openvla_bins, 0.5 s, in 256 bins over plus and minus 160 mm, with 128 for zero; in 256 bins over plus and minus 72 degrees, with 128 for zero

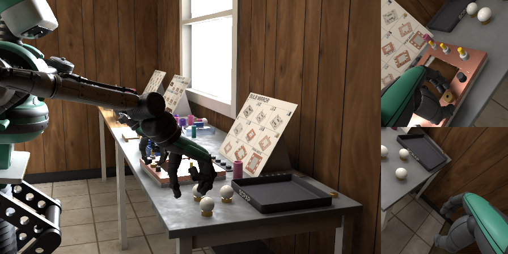R -1 139 918, 0 98 19, 89 -9 44, 43, tips 15 18 124, 24 76 126, 6 76 125, -10 40 66, -21 39 60. L -134 125 1504, 0 98 18, -99 -2 10, 31, tips 15 -24 124, 23 -70 125, 7 -70 125, -10 -40 66, -21 -39 59. Base. Camera 1222, -1 -98 -19

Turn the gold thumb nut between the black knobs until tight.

128 128 128 128 128 128 115 128 128 128 128 128 128 128 128 128 128 128 128 128 128 128 128 128 129 128 36 111 81 128 128 128 128 128 128 128 128 128 128 128 128 128 128 128 128 128 128
